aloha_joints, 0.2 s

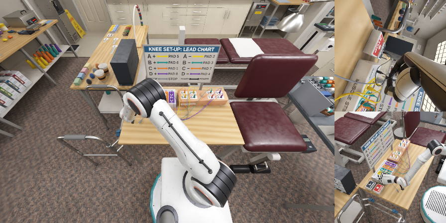R joints -47 52 98 79 -66 -86, 696 348 132, 71 -61 -35, 66 75 1, 0, tips 25 53 154, 26 79 156, 9 65 89, -15 62 79, -31 60 72. Torso joints 562. Base. Head 0 54. Camera 14 159 858, 58 0 -81, 0 -100 0
[-0.820, 0.906, 1.704, 1.377, -1.156, -1.503, 0.00, 0.025, 0.053, 0.154, 0.026, 0.079, 0.156, 0.009, 0.065, 0.089, -0.015, 0.062, 0.079, -0.031, 0.060, 0.072, 0.562, 0.000, 0.000, 0.000, 0.001, 0.951]

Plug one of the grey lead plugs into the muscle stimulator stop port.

[-0.797, 0.942, 1.686, 1.327, -1.160, -1.471, 0.00, 0.028, 0.073, 0.143, 0.030, 0.061, 0.146, 0.009, 0.065, 0.089, -0.015, 0.061, 0.079, -0.031, 0.060, 0.072, 0.562, 0.000, 0.000, 0.000, 0.000, 0.951]
